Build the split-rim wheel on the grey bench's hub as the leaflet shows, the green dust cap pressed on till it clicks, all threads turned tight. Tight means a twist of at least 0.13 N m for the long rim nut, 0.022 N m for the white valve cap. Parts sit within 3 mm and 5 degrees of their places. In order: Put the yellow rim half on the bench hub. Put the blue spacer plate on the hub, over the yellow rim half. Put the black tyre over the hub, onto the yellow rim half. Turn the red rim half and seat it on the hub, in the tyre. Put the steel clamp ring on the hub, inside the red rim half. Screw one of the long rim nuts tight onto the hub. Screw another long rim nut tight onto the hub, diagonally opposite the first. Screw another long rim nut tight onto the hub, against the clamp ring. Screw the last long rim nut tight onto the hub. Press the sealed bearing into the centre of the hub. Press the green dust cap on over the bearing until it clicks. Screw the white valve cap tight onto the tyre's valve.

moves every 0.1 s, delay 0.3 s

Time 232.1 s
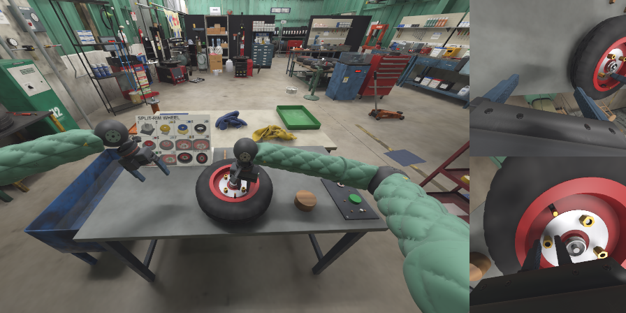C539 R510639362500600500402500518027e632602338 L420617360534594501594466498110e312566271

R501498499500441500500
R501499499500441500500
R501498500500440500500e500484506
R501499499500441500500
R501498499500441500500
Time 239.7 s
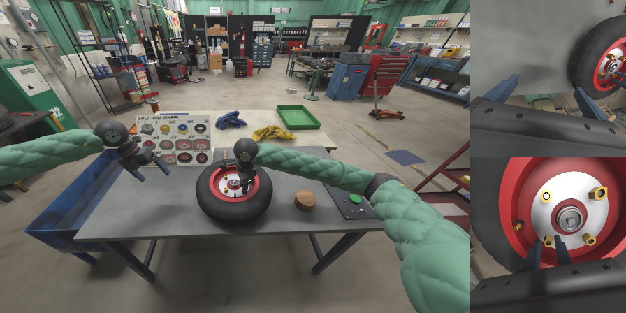C539 R510638361500600500478500598027e631608336 L420617360534594501594466498110e312566271

R515471502504494501500
R526472505506490501500e524477494
R536477508508486500519
R547485511510483499500
R553492511511480499500
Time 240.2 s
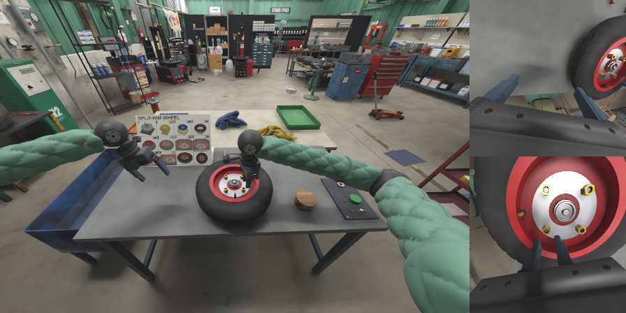C539 R514629362499600504472496596027e634604337 L420617360534594501594466498110e312566270

R557496512511479497500
R557498512510479495500
R557500512509479493500
R556501511508480493500e537477459
R557502511506480492500
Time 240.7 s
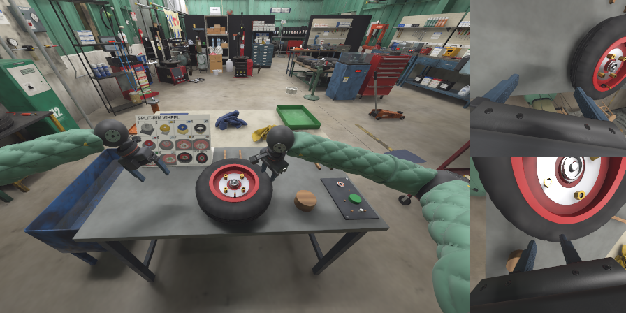C539 R539623368498598521443482580046e656592322 L420617360534594501594466498110e312566271

R556502511505480491500
R556504511502480491500
R557506510500480490500
R556507509499480490500
R555507509498480491500
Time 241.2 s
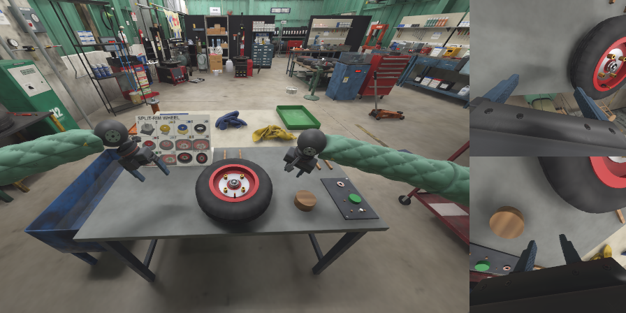C539 R567625375502595532416484552046e676581300 L420617361534594501594466498110e311566271

R555508509496480492500e514483473
R555510508494480493500e511485477
R554511508492480495500
R552513507491480496500
R552514507490480497500
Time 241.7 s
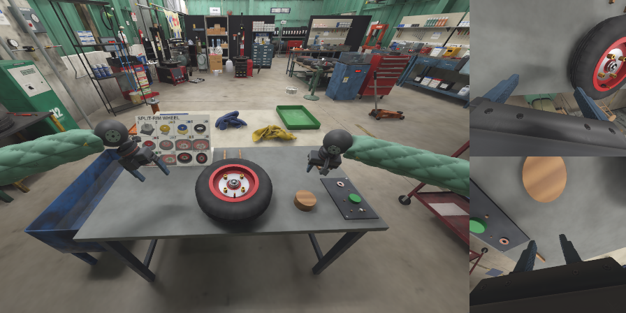C539 R596629380506596528402500519046e686572282 L419617361534594501594466498110e311566271

R549516506489481498500
R545517505490483499500
R540520504491484499500
R535521503492486500500
R528520503493488501500
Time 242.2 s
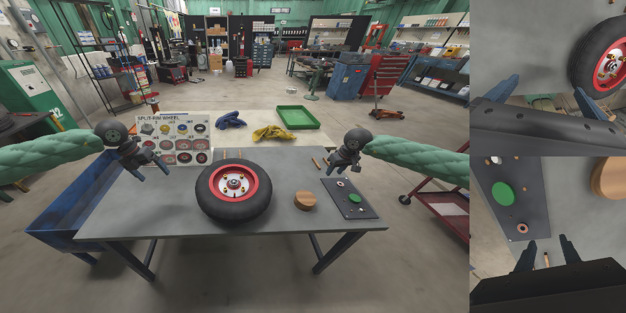C539 R621637384503599513401505485046e689568272 L419617361534594501594466498110e311566271

R522515503495491502500
R516511502497493501500
R509505500
hold
R500498499500500500500
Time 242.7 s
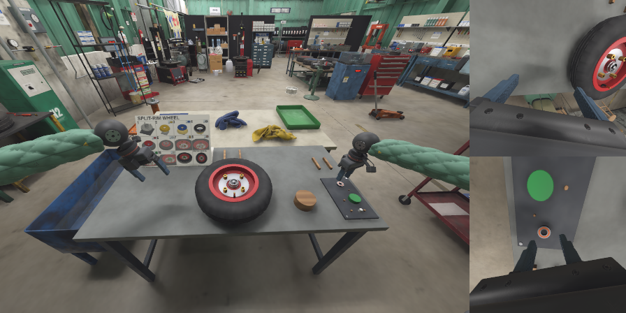C539 R637647386500600501407500463046e689569272 L419617361534594501594466498110e311566271

hold
R499498499
hold
hold
R498498499
hold
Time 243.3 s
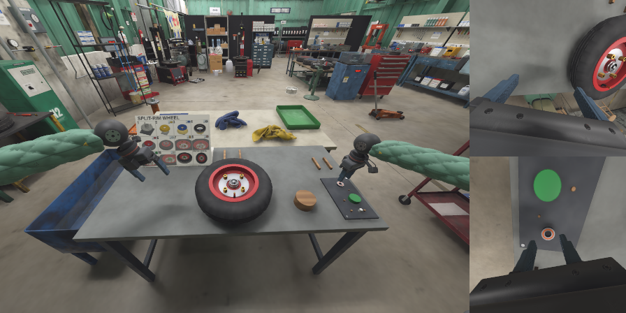C539 R639649386500600500408500461046e689570272 L419617361534594501594466498110e311566271

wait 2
R499504499
R500511499
R500516498
R500517498
R500515498
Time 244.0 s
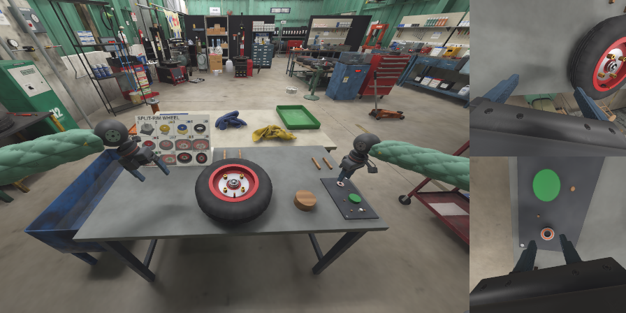C539 R638649386500600500408500461046e689570272 L419617361534594501594466498110e311566271

R500511499500500500460
R500504499500500500460
R499500499500500500460
R499499499500500499490
R499499499500500499490
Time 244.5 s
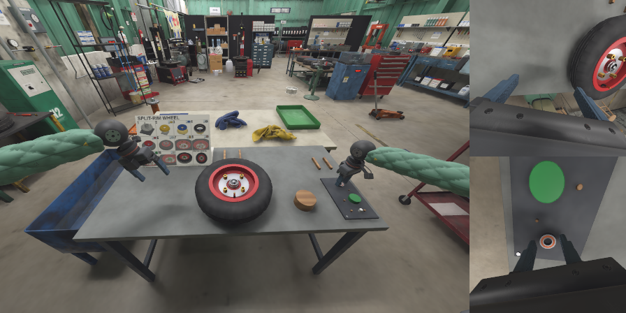C539 R639657386500600500408500461046e689572273 L419617361534594501594466498110e311566271

R499499499500500500490
hold
hold
hold
R498491499
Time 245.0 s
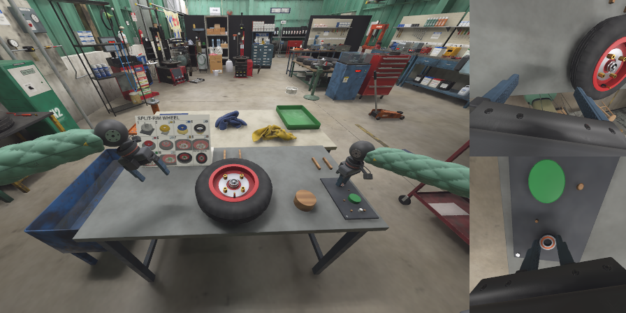C539 R639658386500600500408500461031e689572273 L419617361534594501594466498110e311566271

R496482499501500499500
R491471499503500499500e500493502
R484465498504501499500e500491503
R472462497506500498500
R462464497507500497500
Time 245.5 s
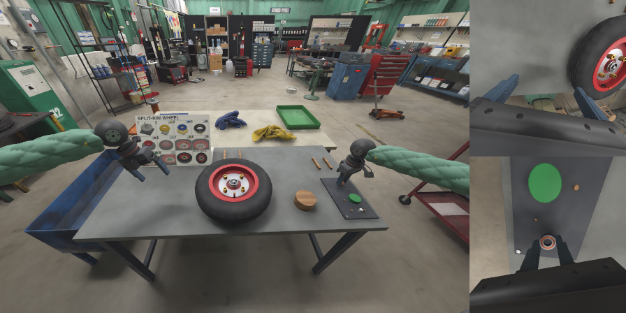C539 R638654386500600500408501461031e689572273 L419617361534594501594466498110e311566271

R454468497509500497500
R449472497510500498500
R447475496510500498500
R446477496509500499500
R443479495508500500500
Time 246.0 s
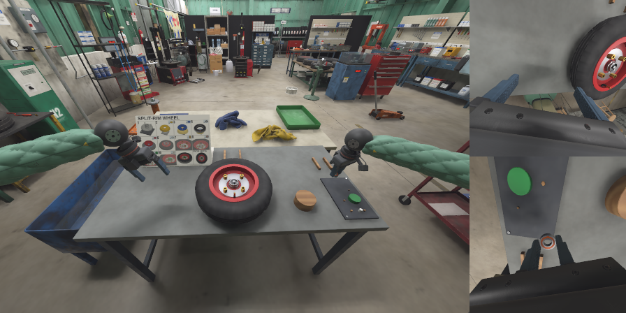C539 R620637385505599513408509462031e689568273 L419617361534594501594466498110e311566271

R443481495507500501500
R443483495506499502500e484511534
R443485495505499502500e482510537
R442488494504499502500e479512540
R442490494503500503500e475516542
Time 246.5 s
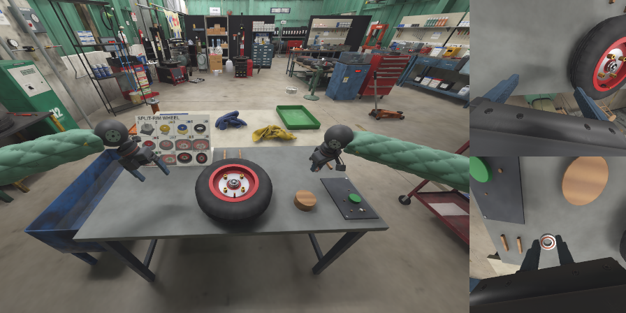C539 R593627383506596528408516464031e685572283 L419617361534594501594466498110e311566271

R442493493501500504500e472517543
R440494493500499504500e469516545
R442495493499499503500e467515545
R442495493498499503500e464516545
R441497491495499503500e458515547
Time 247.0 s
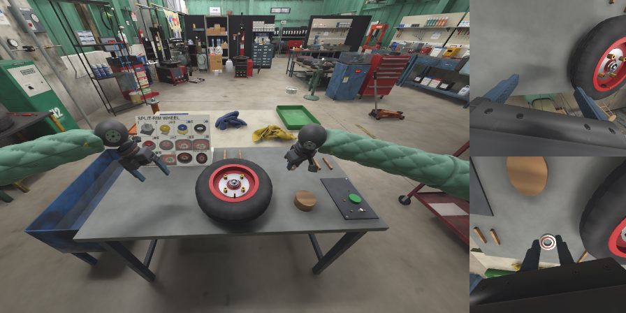C539 R563622380501595532407513464031e675578302 L420617361534594501594466498110e311566271

R442499491493500502500e454514547
R442501490490500501500e449514547
R443502490489500500500e447514545
R446503490488499500500e447513540
R449505491489499499500
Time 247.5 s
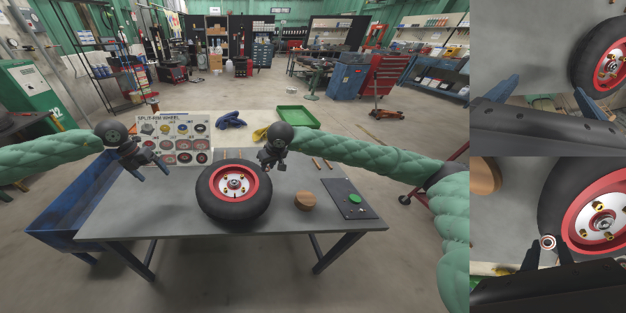C539 R533621377497597525407506463031e657585324 L420617361534594501594466498110e311566271

R455509492490500499500
R463511493492500498500
R472510494494500499500
R480507495496500499500
R490503497
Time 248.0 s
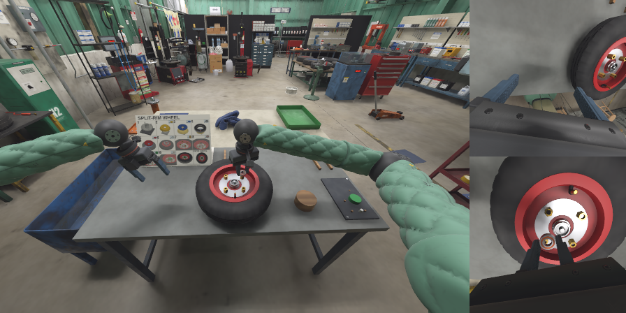C539 R507625372498600505408500462031e632591343 L420617360534594501594466499110e312566270

R497500498
hold
hold
hold
hold
R502499500
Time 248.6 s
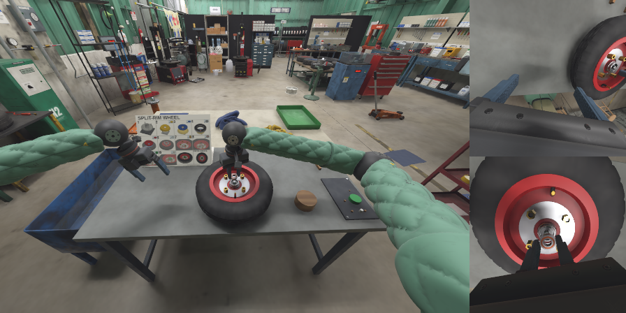C539 R500628371500600500408500462031e622594348 L420617360534594501594466498110e312566270

R503499500
hold
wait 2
R501503499
R501507499
R501511498
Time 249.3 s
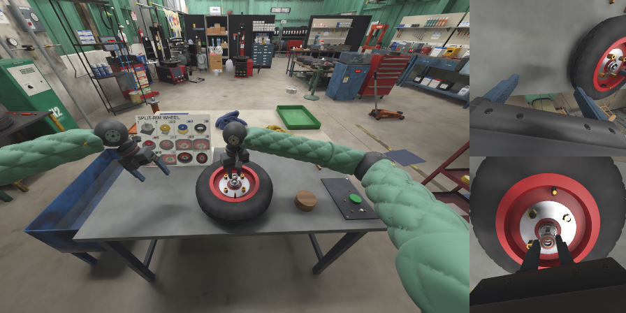C539 R500628371500600500408500462031e622594348 L420617360534594501594466498110e312566270

R501511498
R501510499
R501509499
R501507499
R501505499
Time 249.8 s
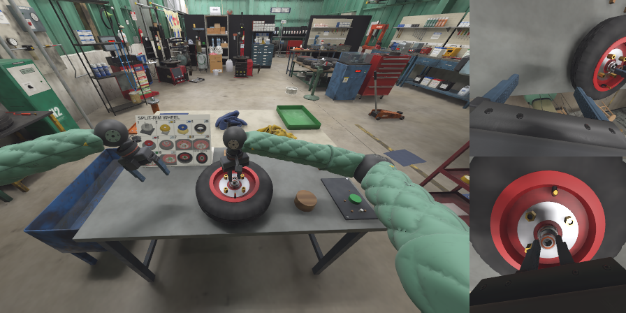C539 R500633371500600500408500462031e623596347 L420617360534594501594466498110e312566270

R501502499
hold
hold
R501502499499500500510
R501502499499500500508
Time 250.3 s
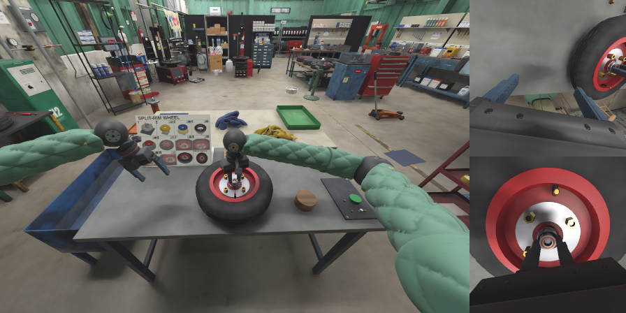C539 R500635371500600501408500462031e623597346 L420617360534594501594466498110e312566271

hold
hold
R501496499
R501493499
R501492499
R501492499
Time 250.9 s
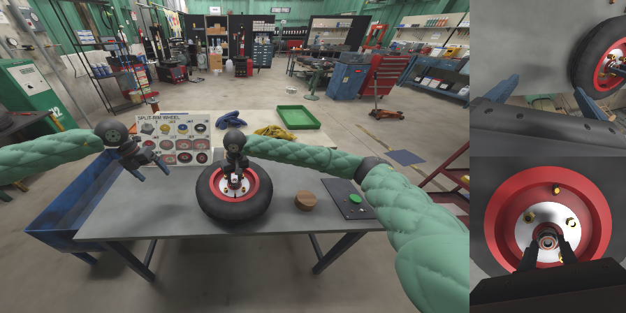C539 R500636371500600499408500461039e623598346 L420617360534594501594466498110e312566270

R501493499
hold
hold
R501499499501500500477
hold
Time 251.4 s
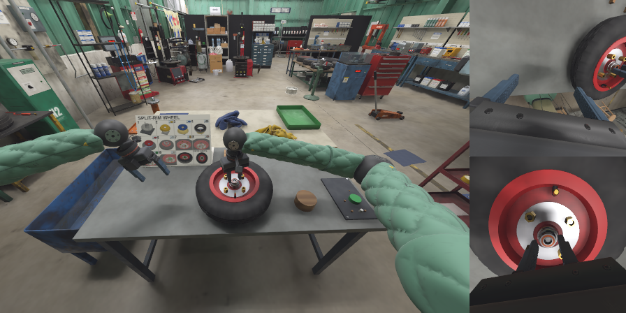C539 R500633371500600500408500461039e623596347 L420617360534594501594466498110e312566270

hold
hold
hold
R501501499
R501503499
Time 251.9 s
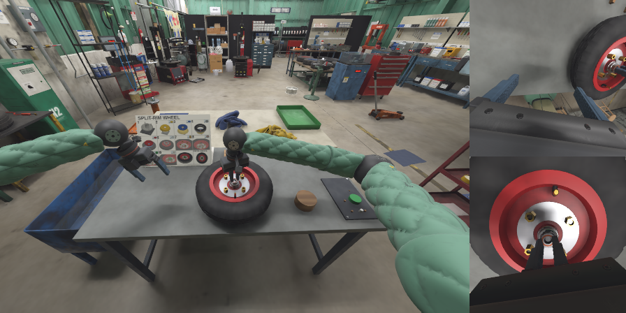C539 R500633371500600500408500461016e623596347 L420617360534594501594466498110e312566270

R501504499
R501505499
R500506499
R500509500
R501511500
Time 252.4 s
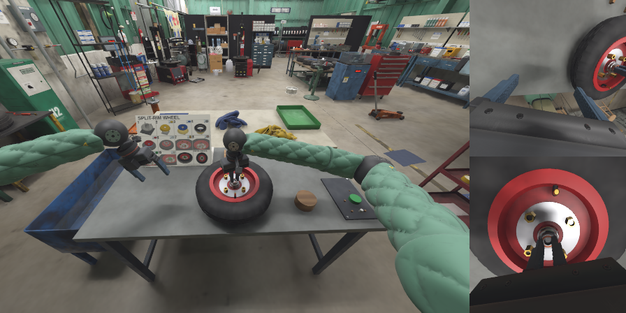C539 R500634371500600500408500461016e623597346 L420617360534594501594466498110e312566270

R501513500
R501515500
R501517500
R501516499
R501515499
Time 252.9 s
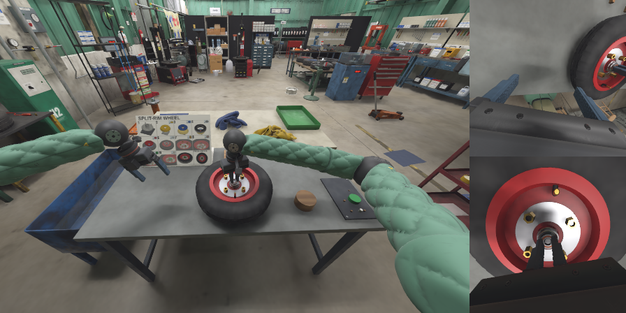C539 R500636372500600501408500461016e623598347 L420617361534594502594466498110e312567272

hold
hold
R501509499
R501501499
R503489499
R508476499502499501500
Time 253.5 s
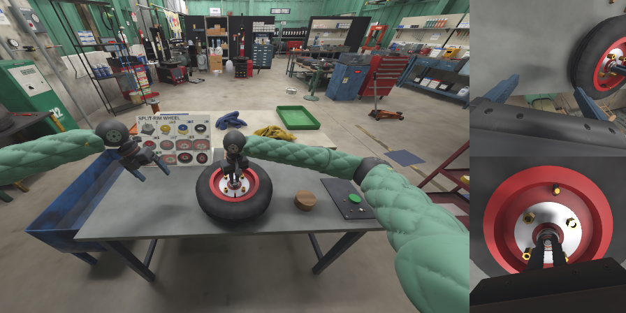C539 R500637372500600500408500461015e622598347 L420617361534594501594466498110e312567272

R518467499504497501500
R529469497506495501500
R541478497508493501500
R550486498510492501540
R556493499511491501540e554485464
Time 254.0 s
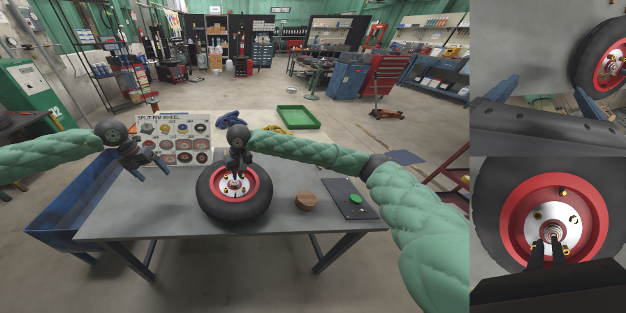C539 R505628371499600503409501459016e626594345 L420617360534594501594466499110e312566270

R558496499511490500540
R559498499510490498526
R559500497508490496500
R559501497507491495500
R559501497507491495500
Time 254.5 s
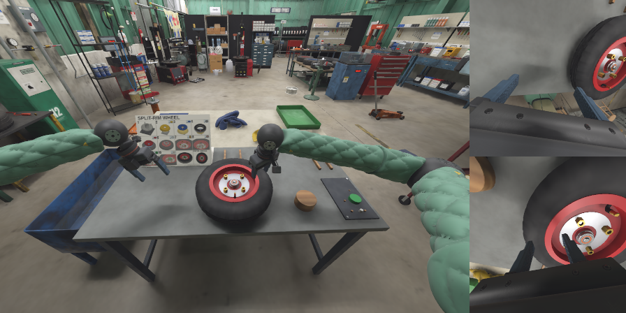C539 R530623371496598521416508446056e651586330 L420617360534594501594466498110e312566270

R560503497505491495500e539482450
R560504496503491494500
R558505496501491493500
R558506496500491493500
R558506496499491494500
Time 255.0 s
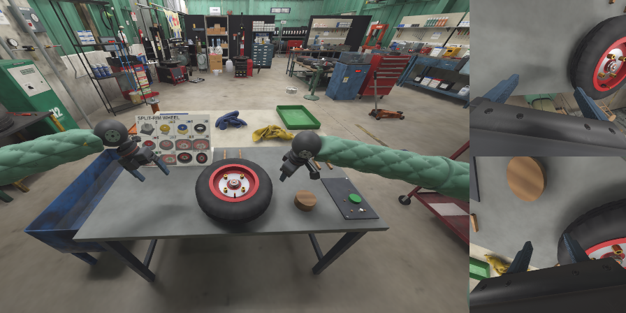C539 R560624370500595531427522435063e674578304 L420617361534594501594466498110e311566271

R560507496498491494500
R558508495496491495500
R557510494494491496500
R557511494492491497500
R556512494491491498500
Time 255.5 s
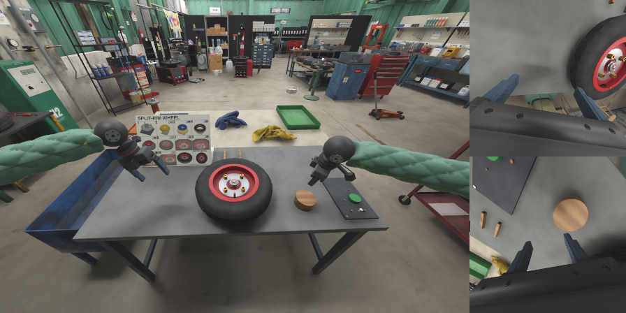C539 R590628368506595530442528424063e687569279 L419617361534594501594466498110e311566271

R556514493490491499500
R552514493490491499500
R548515494491492500500
R545517494491492501500
R538517495492493502500
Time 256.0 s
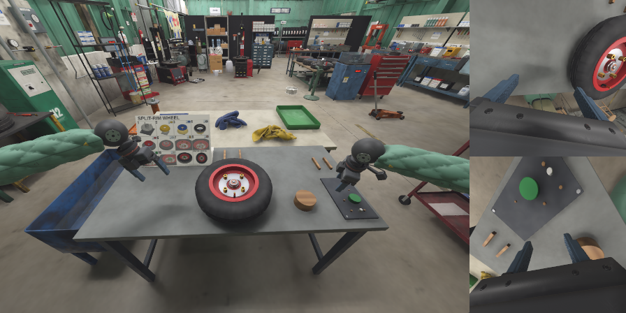C539 R618635366505598517456517412063e693562260 L419617361534594501594466498110e311566271

R533516496493494502500
R526513496495496502500
R520510497496497502500
R510504498498498501500
hold
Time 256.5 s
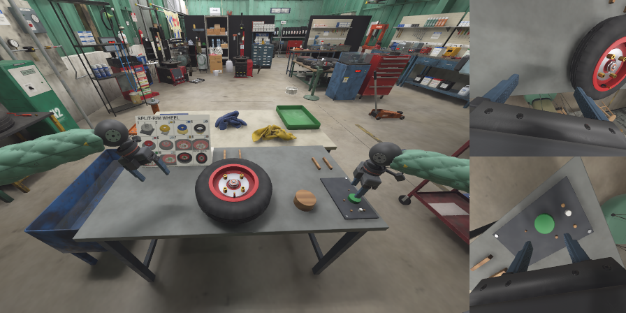C539 R639644363501600502468503405063e694559253 L419617361534594501594466498110e311567271

hold
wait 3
R498498499
hold
R498498499
hold
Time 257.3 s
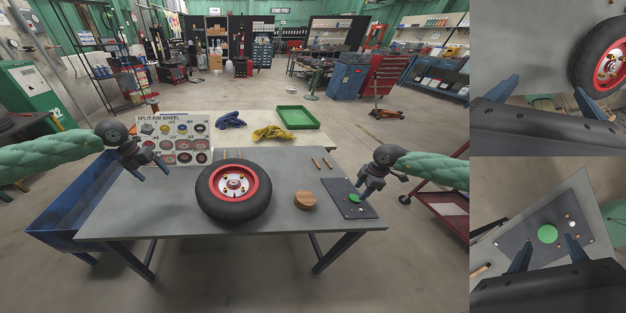C539 R643646363500600500470500405063e694559252 L419617361534594501594466498110e311567271

hold
R500506499
R500513499
R500518498
R499519499
R499516499
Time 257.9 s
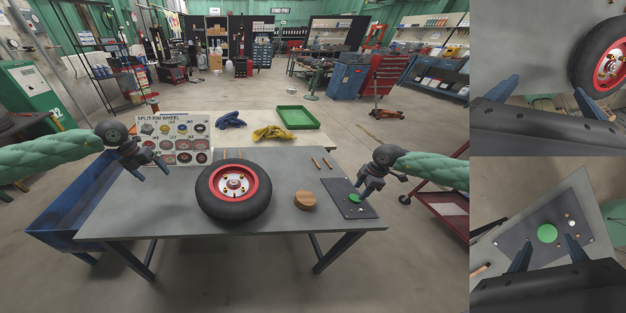C539 R643647363500600500470500405063e694559252 L419617361534594501594466498110e311567271

R499511499501500500460
R500505499501500500460
R500501499500501499460
R499498499500501499460
R499498499500500500490
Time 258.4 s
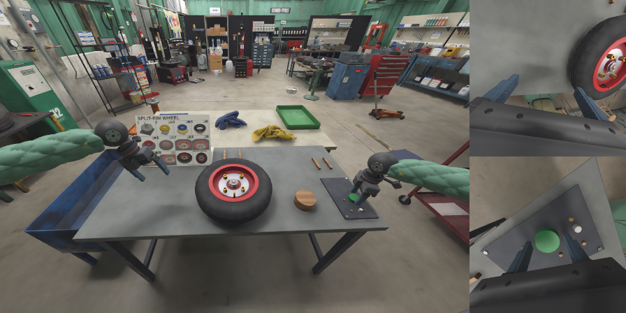C539 R643656363500600500470500405063e694561254 L419617361534594501594466498110e311566271

R499498499500500500490
R500498499500500500490
hold
hold
hold
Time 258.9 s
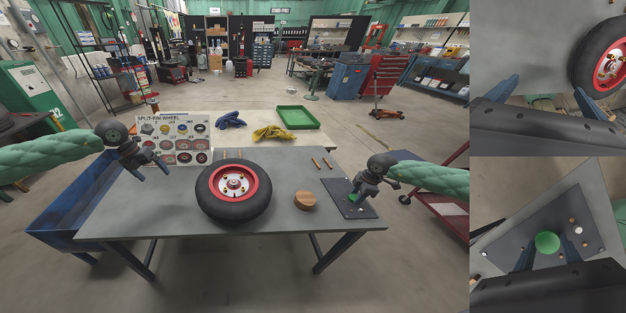C539 R643657363500600500469500405048e694562254 L419617361534594501594466498110e311567271

hold
R498492500
R496483500
R490473500502500499500
R483468500504500498500
R473466502505500497500
